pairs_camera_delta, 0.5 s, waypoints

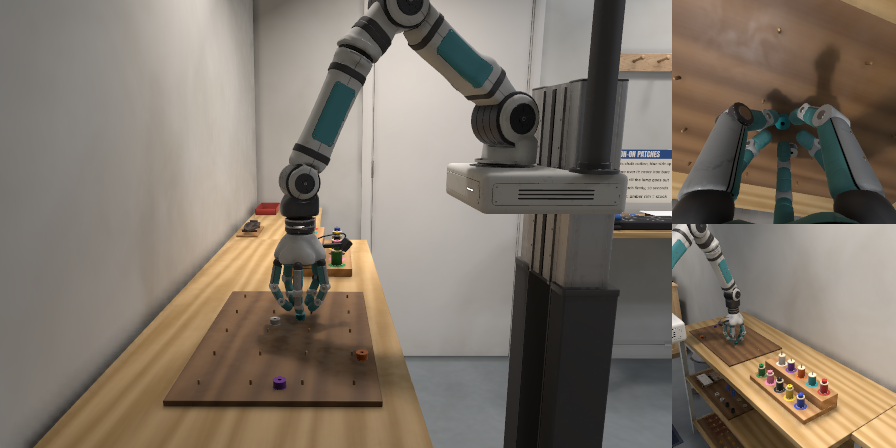R -73 163 1064, 0 98 18, -60 14 -78, 33, tips 0 -24 147, 23 -7 147, 14 20 146, -15 20 147, -23 -7 146. Base. Camera 396, 1 -98 -18

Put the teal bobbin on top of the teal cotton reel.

position x=+0 y=+6 z=+4 grip=-4 thumb thumb_x=+0 thumb_y=+3 thumb_z=+0 index index_x=-4 index_y=+1 index_z=-1 middle middle_x=-2 middle_y=-3 middle_z=+0 ring ring_x=+2 ring_y=-3 ring_z=+0 little little_x=+3 little_y=+1 little_z=+0 | base forward=+0 left=+0 turn_left=+0.0
